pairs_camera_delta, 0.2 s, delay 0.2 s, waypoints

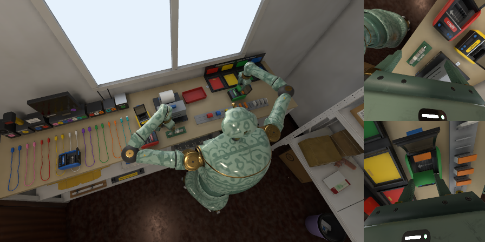R 476 -279 1400, -3 46 89, 31 85 -43, 50. L -101 45 1150, -3 46 89, -73 -61 30, 110. Base. Camera 2043, 3 -45 -89

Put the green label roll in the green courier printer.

R: position x=+0 y=+0 z=+1 rotation rx=-0.1 ry=-0.1 rz=+0.1 grip=-6 | L: position x=+0 y=+0 z=+0 | base forward=+0 left=+0 turn_left=+0.0
